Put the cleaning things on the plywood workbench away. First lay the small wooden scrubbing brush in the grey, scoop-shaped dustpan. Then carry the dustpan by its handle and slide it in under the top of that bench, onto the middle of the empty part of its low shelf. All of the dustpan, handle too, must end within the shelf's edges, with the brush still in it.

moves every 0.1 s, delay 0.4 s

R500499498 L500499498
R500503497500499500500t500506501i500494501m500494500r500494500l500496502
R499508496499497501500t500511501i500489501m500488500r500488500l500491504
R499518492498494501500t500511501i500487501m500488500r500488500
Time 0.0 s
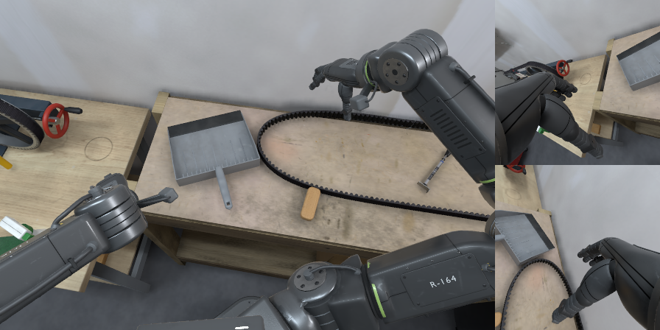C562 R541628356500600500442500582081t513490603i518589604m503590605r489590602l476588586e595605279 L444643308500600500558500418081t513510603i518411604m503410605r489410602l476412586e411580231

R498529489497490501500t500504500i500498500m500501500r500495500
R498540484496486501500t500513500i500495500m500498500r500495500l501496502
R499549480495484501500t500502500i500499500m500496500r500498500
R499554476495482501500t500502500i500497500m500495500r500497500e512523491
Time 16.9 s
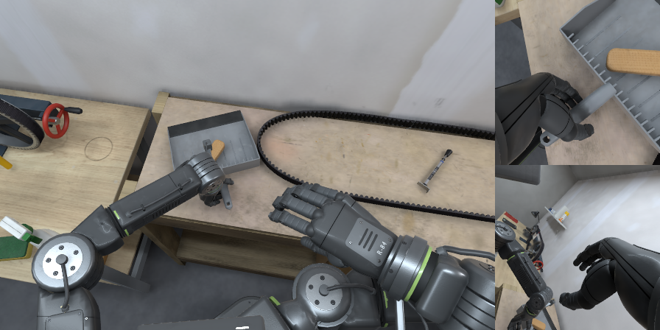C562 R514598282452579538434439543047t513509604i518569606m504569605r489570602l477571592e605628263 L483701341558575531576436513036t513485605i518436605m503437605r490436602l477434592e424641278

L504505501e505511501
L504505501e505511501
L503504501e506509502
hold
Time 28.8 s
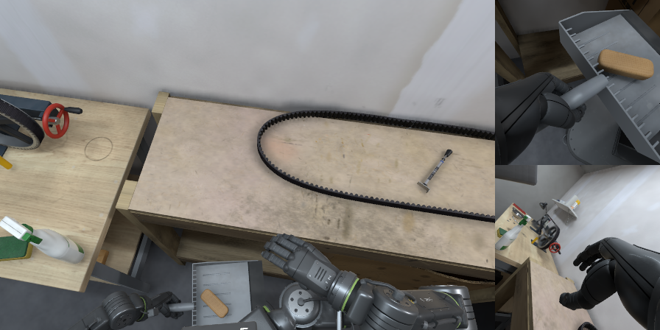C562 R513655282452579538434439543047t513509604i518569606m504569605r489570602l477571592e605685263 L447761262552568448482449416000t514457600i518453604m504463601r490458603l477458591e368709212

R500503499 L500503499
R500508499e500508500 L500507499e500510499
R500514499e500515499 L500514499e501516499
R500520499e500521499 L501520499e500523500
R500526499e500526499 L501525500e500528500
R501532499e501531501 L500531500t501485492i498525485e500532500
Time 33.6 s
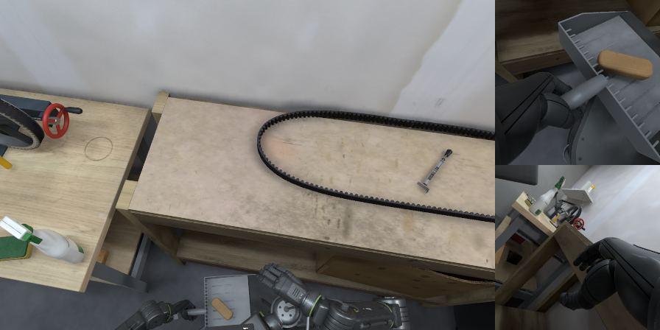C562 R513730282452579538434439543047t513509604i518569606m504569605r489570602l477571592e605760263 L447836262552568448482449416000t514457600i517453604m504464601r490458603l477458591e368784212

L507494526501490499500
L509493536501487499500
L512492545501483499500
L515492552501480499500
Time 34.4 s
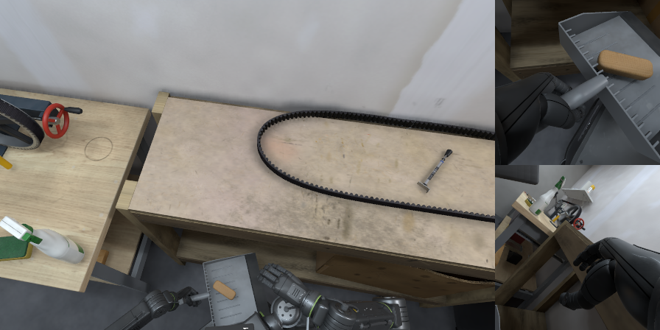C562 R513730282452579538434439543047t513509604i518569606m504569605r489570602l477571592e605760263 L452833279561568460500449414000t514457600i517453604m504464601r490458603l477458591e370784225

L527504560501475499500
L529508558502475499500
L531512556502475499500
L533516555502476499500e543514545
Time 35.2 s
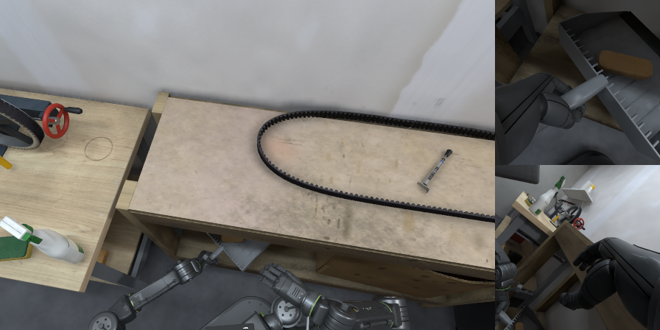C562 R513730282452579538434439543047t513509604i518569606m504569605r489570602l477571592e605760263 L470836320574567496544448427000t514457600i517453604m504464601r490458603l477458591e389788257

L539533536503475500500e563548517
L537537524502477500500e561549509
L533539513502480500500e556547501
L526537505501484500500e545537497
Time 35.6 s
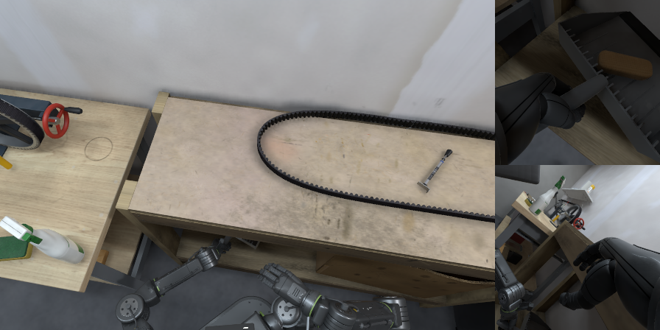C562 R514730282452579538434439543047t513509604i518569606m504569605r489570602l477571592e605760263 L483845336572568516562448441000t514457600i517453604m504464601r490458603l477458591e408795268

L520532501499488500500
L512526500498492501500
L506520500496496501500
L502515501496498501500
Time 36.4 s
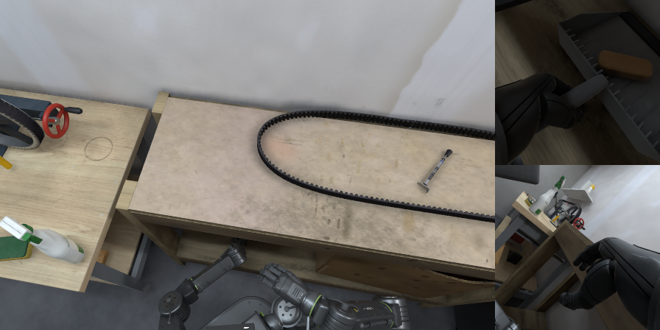C562 R514730282452579538434439543047t513509604i518569606m504569605r489570602l477571592e605760263 L497865344564570532577446465000t514457600i517453604m504464601r490458603l477458591e433814269

Lt500502500i500499499m500497500r500497500l500497500
Lt499503500i500499499m500497500r500496500l500497500
Lt499509502i500495500m500491502r500493500l499493500
Lt498521504i500487501m500484504r500486500l500483500
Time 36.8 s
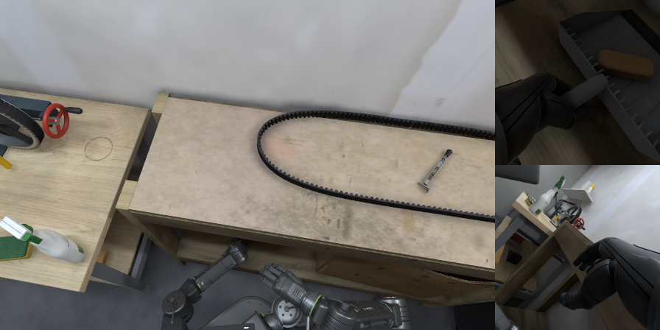C562 R514730282452579538434439543047t513509604i518569606m504569605r489570602l477571592e605760263 L497868344562572530578447467000t514458601i518450604m504463601r490458602l477457591e436814270

Lt498524504i500481501m500480504r500483500l500483501
Li500483500m500485502l500487500
L500499500i500495500m499490501l500494500
Li500504500l500497500
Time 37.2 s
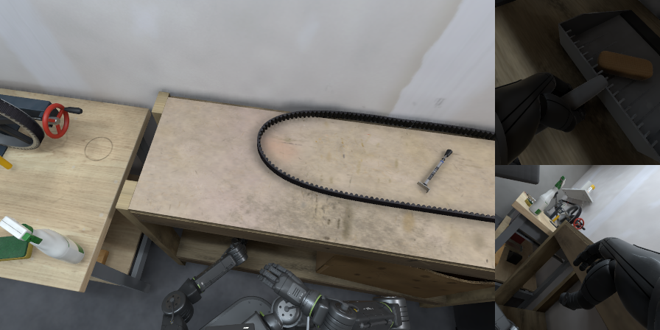C562 R514730282452579538434439543047t513509604i518569606m504569605r489570602l477571592e605760263 L497868344562572531578447467007t514467602i518442604m504454602r490449602l476448591e435814269

Li500508501
Lt500501500
Li500503500m500499500
hold
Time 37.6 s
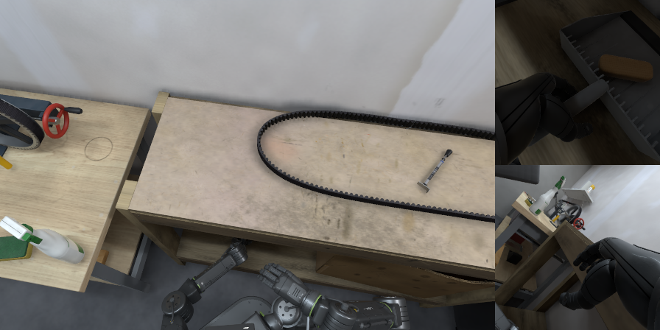C562 R514730282452579538434439543047t513509604i518569606m504569605r489570602l477571592e605760263 L497868344562572531578447467037t512484604i518430605m503438605r490436602l477435592e436814270

hold
hold
hold
L500499501
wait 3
L497494498t500504500i500497500m500497500r500497500l500497500
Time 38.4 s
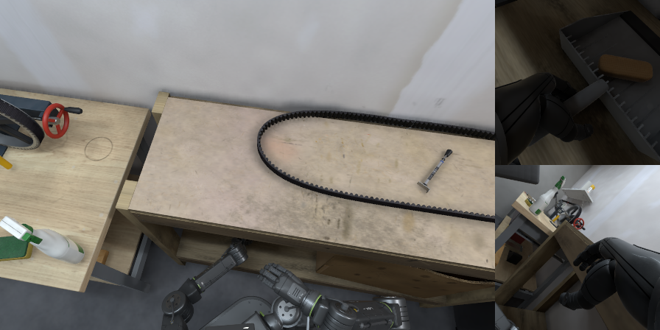C562 R514730282452579538434439543047t513509604i518569606m504569605r489570602l477571592e605760263 L497868344562572531578447467036t512485604i518436605m503436605r490436602l477434592e436814270

L494486496t500505500i500495500m500495500r500495500l500495500
L489475494500501501500
L486465491e475487502
L483456485500503500500e465477503
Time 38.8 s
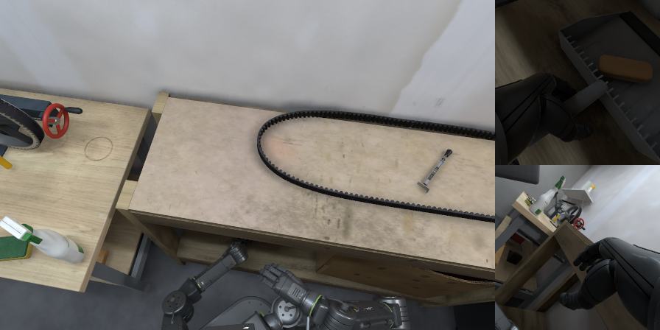C562 R514730282452579538434439543047t513509604i518569606m504569605r489570602l477571592e605760263 L497867344562572531578447467037t512485604i518436605m503436605r490435602l477433592e436814270

L480453478500506500500t500501500e457469502
L479462463499512500500e448465497
L478475450499518500500e442464490
L477486440499522500500e441467483
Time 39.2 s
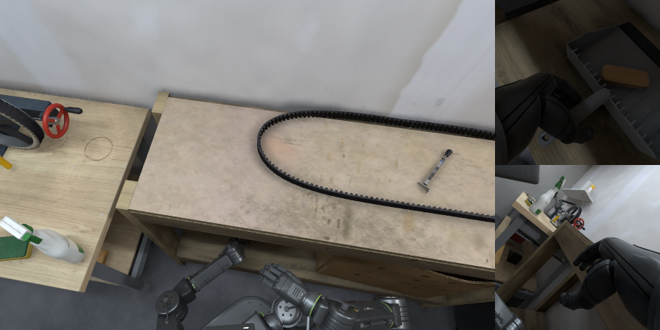C562 R514730282452579538434439543047t513509604i518569606m504569605r489570602l477571592e605760263 L493857341562572531578448466045t512489604i518431605m503432605r489431602l477429592e428810270

L477490437499524500500e445475477
L479493439498523500500e451483473
L482494446498521500500e459489473
L486496457498517500500e470492478
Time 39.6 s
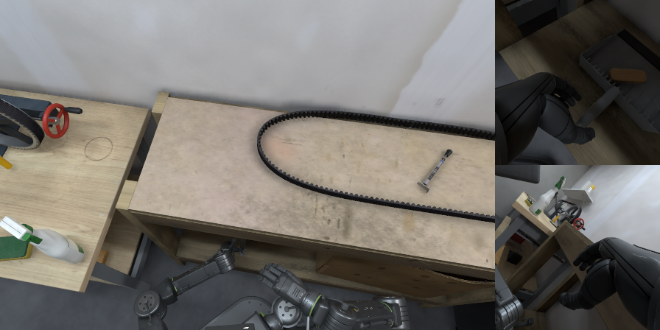C562 R514730282452579538434439543047t513509604i518569606m504569605r489570602l477571592e605760263 L486847327566572520571448453046t512490604i518431605m503431605r490431602l477429592e410799268

L490497469499512499500e479495483
L494498482499507500500
L497499491
hold
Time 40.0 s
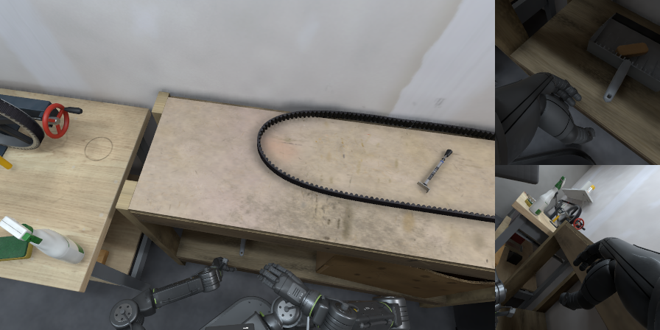C562 R514730282452579538434439543047t513509604i518569606m504569605r489570602l477571592e605760263 L479845309569573504559448438046t512490604i518431605m503431605r490431602l477429592e395794260

hold
hold
hold
hold
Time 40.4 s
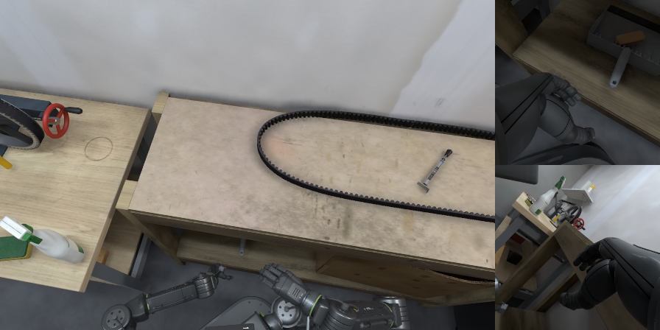C562 R514730282452579538434439543047t513509604i518569606m504569605r489570602l477571592e605760263 L478845304569573499555447435046t512490604i518431605m503431605r490431602l477429592e392794258

hold
hold
hold
hold
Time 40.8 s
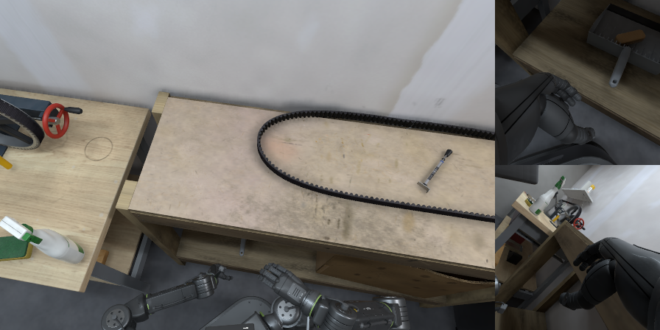C562 R514730282452579538434439543047t513509604i518569606m504569605r489570602l477571592e605760263 L478845304569573499555447435046t512490604i518431605m503431605r490431602l477429592e392793258

hold
hold
hold
hold
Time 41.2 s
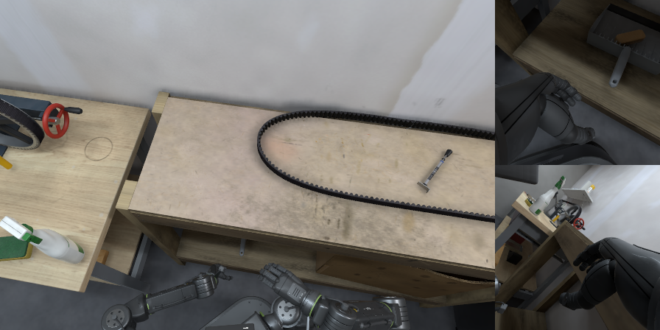C562 R514730282452579538434439543047t513509604i518569606m504569605r489570602l477571592e605760263 L478845304569573499555447435046t512490604i518431605m503431605r490431602l477429592e392793258

done
